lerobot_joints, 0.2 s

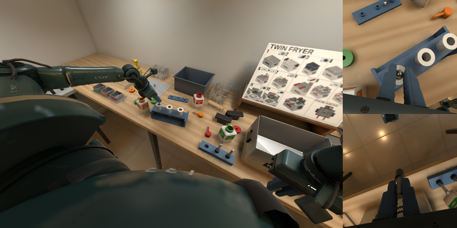R joints 104 48 -102 137 -85 82 -84, 299 -148 191, 1 1 -100, 13 99 1, 9. L joints 78 84 -92 108 -92 47 -7, 469 380 133, 45 -26 -85, -49 -87 0, 13. Torso joints 472. Base. Camera 96 44 540, 57 38 -73, 55 -83 0
{"right_j1.pos": 103.8, "right_j2.pos": 47.9, "right_j3.pos": -101.5, "right_j4.pos": 137.0, "right_j5.pos": -84.8, "right_j6.pos": 82.1, "right_j7.pos": -84.5, "right_grip.pos": 8, "left_j1.pos": 78.4, "left_j2.pos": 84.3, "left_j3.pos": -91.8, "left_j4.pos": 108.0, "left_j5.pos": -91.5, "left_j6.pos": 46.5, "left_j7.pos": -6.8, "left_grip.pos": 12, "t1.pos": 471.7, "forward.pos": 0.0, "left.pos": 0.0, "turn_left.pos": 0.0}

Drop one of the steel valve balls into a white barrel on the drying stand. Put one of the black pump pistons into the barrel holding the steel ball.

{"right_j1.pos": 103.8, "right_j2.pos": 48.1, "right_j3.pos": -101.6, "right_j4.pos": 137.1, "right_j5.pos": -84.7, "right_j6.pos": 82.3, "right_j7.pos": -84.6, "right_grip.pos": 7, "left_j1.pos": 78.4, "left_j2.pos": 84.1, "left_j3.pos": -91.8, "left_j4.pos": 107.8, "left_j5.pos": -91.3, "left_j6.pos": 46.7, "left_j7.pos": -7.0, "left_grip.pos": 10, "t1.pos": 471.7, "forward.pos": 0.0, "left.pos": 0.0, "turn_left.pos": 0.0}
